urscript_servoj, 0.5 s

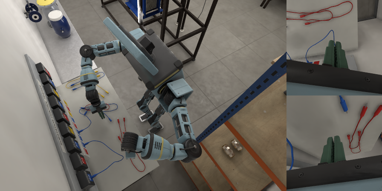R joints 110 25 -109 98 95 -40 -17, 481 10 893, 5 52 -85, -100 9 0, 3. L joints 129 71 -84 109 103 -105 16, 428 382 1139, 6 -4 -100, 43 91 -1, 3. Torso joints 454. Base. Camera 452 580 2128, -24 -41 -88, -86 51 -1
servoj([1.9129, 0.4399, -1.9072, 1.7085, 1.6648, -0.6935, -0.2958]) # right
rq_move(248) # right
servoj([2.2470, 1.2314, -1.4646, 1.8993, 1.7942, -1.8403, 0.2713]) # left
rq_move(249) # left
set_torso([0.454])
set_base([0.000, 0.000, 0.0000])

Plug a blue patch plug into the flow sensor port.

servoj([1.7313, 0.4593, -1.8176, 1.6162, 1.7510, -0.7968, -0.7440]) # right
rq_move(199) # right
rq_move(240) # left
set_base([0.000, 0.000, 0.0001])
